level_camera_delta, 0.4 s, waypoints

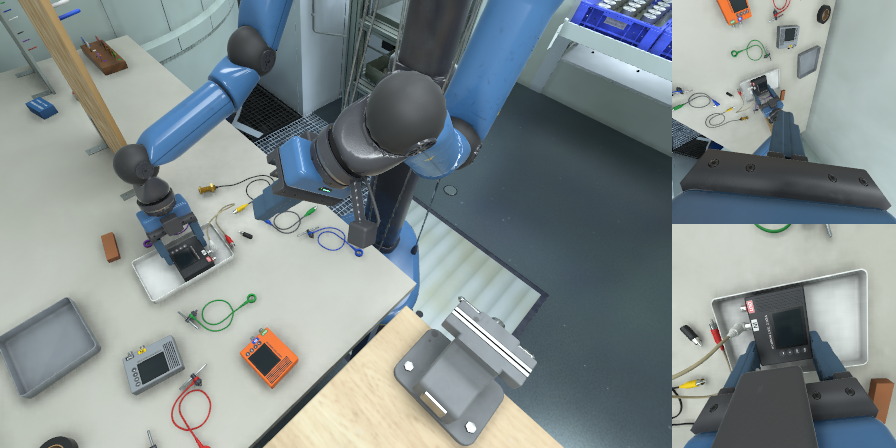R -307 694 433, 17 96 -21, -78 0 -63, 69. L -76 366 296, -68 73 6, -69 -62 -36, 0. Base. Camera 715, 4 80 60, 100 -5 0

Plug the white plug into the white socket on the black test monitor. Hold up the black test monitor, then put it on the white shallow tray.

R500501501499500500513 L500500500500501500500 B500500500
